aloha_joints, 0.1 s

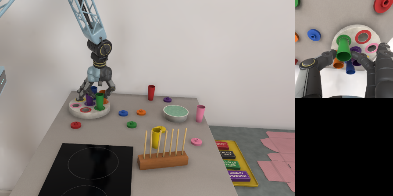R joints 12 36 34 122 -16 22 -142, 586 216 112, 2 25 -97, -99 14 1, 36, tips 0 -31 176, 30 102 174, 0 28 178, -30 102 174. Torso joints 662. Camera 452 -1009 687, 27 86 -43, 96 -27 7
[0.218, 0.636, 0.594, 2.135, -0.276, 0.380, -2.487, 0.23, 0.000, -0.031, 0.176, 0.030, 0.102, 0.174, 0.000, 0.028, 0.178, -0.030, 0.102, 0.174, 0.662]

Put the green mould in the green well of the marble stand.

[0.203, 0.654, 0.576, 2.135, -0.290, 0.359, -2.479, 0.14, 0.000, -0.023, 0.174, 0.030, 0.108, 0.170, 0.000, 0.016, 0.174, -0.030, 0.108, 0.169, 0.662]
